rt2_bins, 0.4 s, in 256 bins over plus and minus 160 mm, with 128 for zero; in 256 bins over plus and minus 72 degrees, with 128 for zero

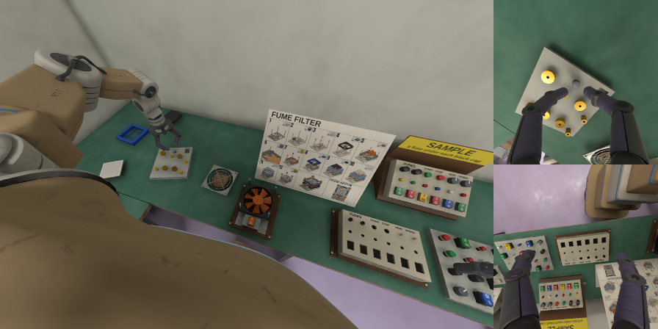R 271 -363 312, 0 0 -100, 0 100 0, 126, tips 0 -74 146, 0 74 147. L 366 589 62, -1 0 -100, 91 -42 0, 24, tips 0 20 146, 0 -20 147. Base. Head 28 55. Camera 80 35 646, 50 27 -82, 47 -88 0

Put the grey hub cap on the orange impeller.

0 128 128 128 128 128 128 0 128 128 128 128 128 128 127 128 127 128 128 128 206 128 128 128 128 128 128 128 128 128 128 128
